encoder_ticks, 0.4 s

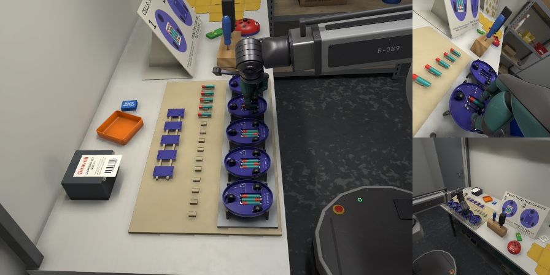R joints 1 84 30 -30 -88 99, 561 -93 70, 2 12 -99, -12 -99 -12, 13, tips 15 25 122, 15 70 123, 7 36 86, -9 31 78, -18 32 70. Torso joints 689. Base. Camera 546 790 778, 13 -71 -69, -99 -8 -10
2055,2998,30,1708,1052,3171,13,15,25,122,15,70,123,7,36,86,-9,31,78,-18,32,70,689,0,0,2048

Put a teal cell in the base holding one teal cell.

2061,3008,21,1698,1121,3031,8,15,29,121,16,68,123,6,36,86,-9,31,77,-17,32,70,689,0,0,2048
